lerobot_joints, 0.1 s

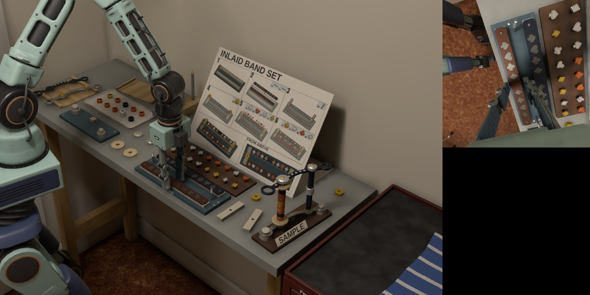R joints -11 34 -42 125 42 35 16, 382 -163 41, 0 0 -100, 98 22 0, 38. Torso joints 395. Base. Camera -276 -1412 1093, 45 69 -56, 84 -55 0
{"j1.pos": -11.1, "j2.pos": 34.5, "j3.pos": -42.2, "j4.pos": 125.2, "j5.pos": 41.8, "j6.pos": 35.2, "j7.pos": 15.8, "grip.pos": 27, "t1.pos": 395.4, "forward.pos": 0.0, "left.pos": 0.0, "turn_left.pos": 0.0}

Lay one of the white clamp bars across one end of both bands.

{"j1.pos": -11.9, "j2.pos": 33.6, "j3.pos": -43.2, "j4.pos": 125.2, "j5.pos": 40.7, "j6.pos": 36.0, "j7.pos": 16.7, "grip.pos": 27, "t1.pos": 395.5, "forward.pos": 0.0, "left.pos": -0.1, "turn_left.pos": 0.0}
